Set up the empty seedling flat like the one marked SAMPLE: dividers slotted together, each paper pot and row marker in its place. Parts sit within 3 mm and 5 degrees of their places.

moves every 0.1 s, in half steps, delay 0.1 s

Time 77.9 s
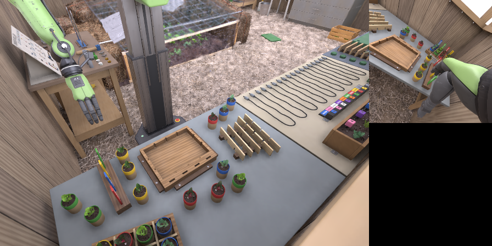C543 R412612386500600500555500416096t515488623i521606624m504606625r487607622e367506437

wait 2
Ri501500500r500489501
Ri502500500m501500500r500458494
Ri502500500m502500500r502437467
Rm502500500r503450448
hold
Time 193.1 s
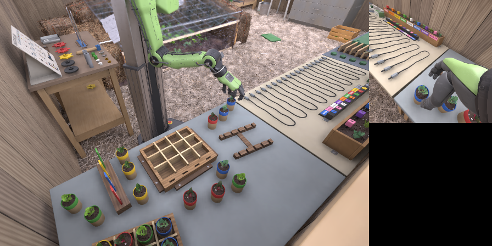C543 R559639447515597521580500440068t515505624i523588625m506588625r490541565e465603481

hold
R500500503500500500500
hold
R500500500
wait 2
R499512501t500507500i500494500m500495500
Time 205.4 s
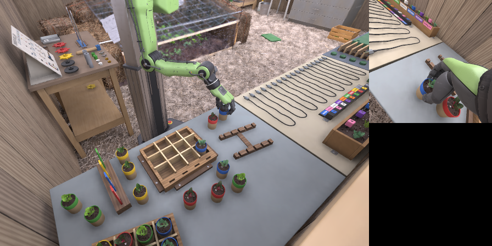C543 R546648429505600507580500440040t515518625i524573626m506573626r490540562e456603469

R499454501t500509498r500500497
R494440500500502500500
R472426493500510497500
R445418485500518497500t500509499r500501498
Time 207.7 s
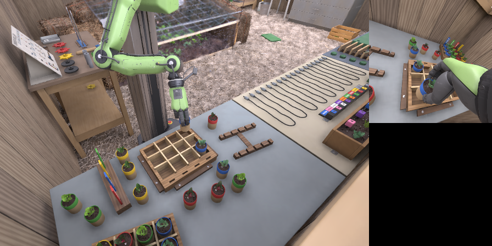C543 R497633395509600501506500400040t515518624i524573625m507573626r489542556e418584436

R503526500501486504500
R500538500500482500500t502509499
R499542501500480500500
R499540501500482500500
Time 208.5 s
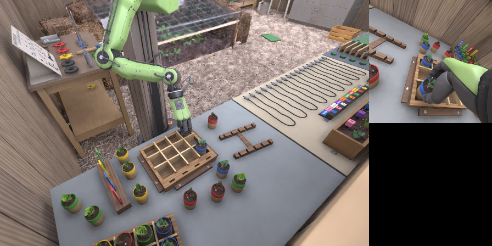C543 R498646395505600502527501404040t516518625i524573625m507573626r489542556e418587440

hold
Rt499509499i499496500
hold
hold
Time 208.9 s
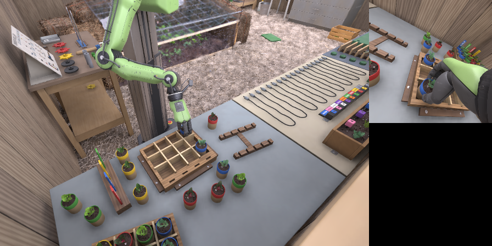C543 R498648395505600502529501404040t516518625i524573626m507573626r489542556e418587441

Rt500507499i499496499m500497499
R500498500t500502500i500499500m500499500
Rt501499500i500501500m500501500
R499498501t501498500i500502500m500502500
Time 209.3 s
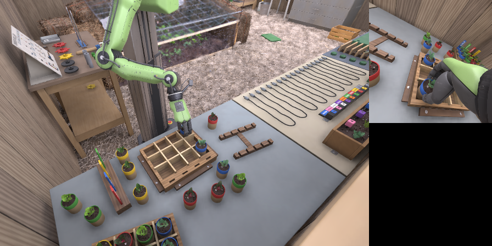C543 R498647395505600502528501404040t515518625i524573626m507573626r489542556e418587441

R499492501500502500500t500497500i500504500m500503500
R500486500500504500500t500496500i500505500m500504500
R500480500500508500500t500489500i500512500m500512500r500499504
R501470501500512500500i500512500m500512500r501499505
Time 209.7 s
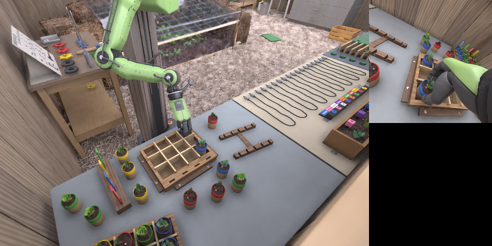C543 R498646395505600502527501404047t516514625i524577626m507577626r489542556e418587440

R498454504500520500500i500508499m500509499r501499505
R501444499500524500500r500499505
R531452469493504507500t499500500r500499505
R564468436488478514500
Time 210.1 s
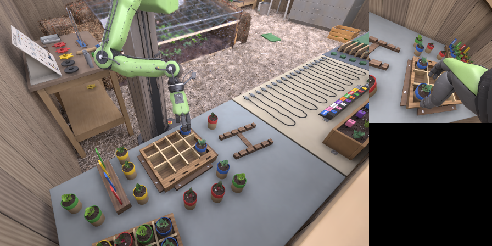C543 R498637395506600501514501401068t516505625i524588625m507588625r490541562e419585437

R582478411486468521500
R586480399486466523500
R587478393489466524500
R584476393489464524500
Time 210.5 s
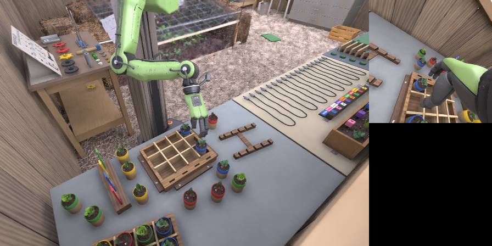C543 R513631377493599492534495406068t515505625i524588625m507589625r490540566e439589431

R584472393489464524500
R581474396491464522500
R578474401491464519500
R569474410491464517500
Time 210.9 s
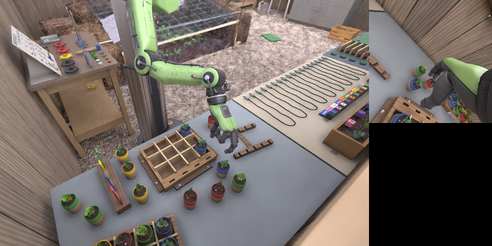C543 R531625354478596482558498418068t515505625i524588625m507589625r490540566e466584423

R554476426491468514500
R542480442490474509500
R527486462493482504500
R517490477494490503500
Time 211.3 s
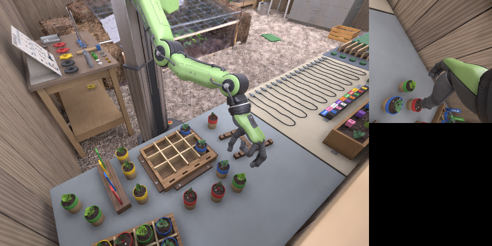C543 R544620337473592471575501434068t515505625i524588625m507589625r490540566e485571417

R507496490
hold
hold
hold
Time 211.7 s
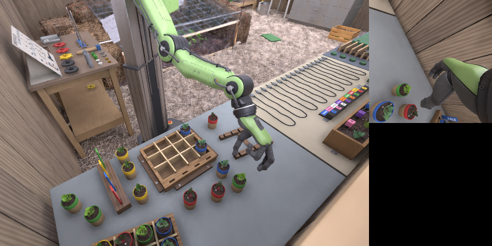C543 R546619334474591467578500438068t515505625i524588625m507589625r490540566e488567416

R500504500
R500516500e499518501
R500532500e499538501
R500548500500500500500e500546500
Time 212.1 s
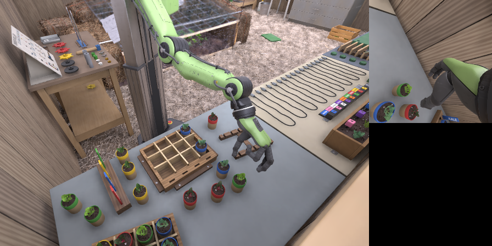C543 R546622334474591467578500438068t515505625i524588625m507589625r490540566e488569416

R501552499e501542501
R501552501e501542501
R501546501e500542500
R500542500e500542500
